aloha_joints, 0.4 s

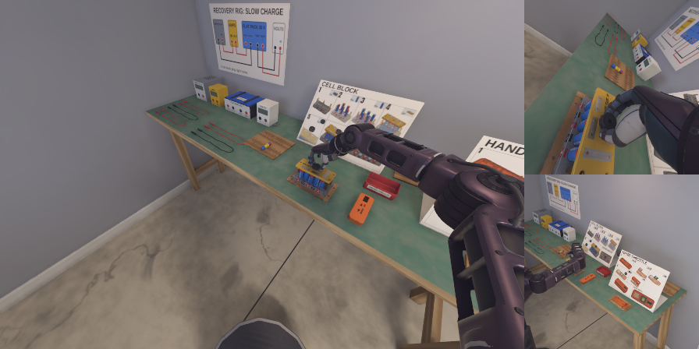R joints 89 31 -97 65 99 -46 -11, 646 -103 95, 0 -1 -100, 74 67 -1, 23, tips 12 21 104, 20 57 106, 5 57 105, -8 34 50, -17 34 45. Torso joints 652. Base. Camera 132 12 526, 70 12 -70, 17 -99 0
[1.559, 0.535, -1.700, 1.131, 1.723, -0.810, -0.192, 0.29, 0.012, 0.021, 0.104, 0.020, 0.057, 0.106, 0.005, 0.057, 0.105, -0.008, 0.034, 0.050, -0.017, 0.034, 0.045, 0.652, 0.000, 0.000, 0.000]

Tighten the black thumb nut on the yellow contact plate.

[1.686, 0.484, -1.916, 1.344, 1.167, -0.917, 1.058, 0.11, 0.014, 0.030, 0.102, 0.019, 0.050, 0.104, 0.005, 0.054, 0.104, -0.008, 0.035, 0.048, -0.017, 0.034, 0.044, 0.651, 0.000, 0.000, 0.000]
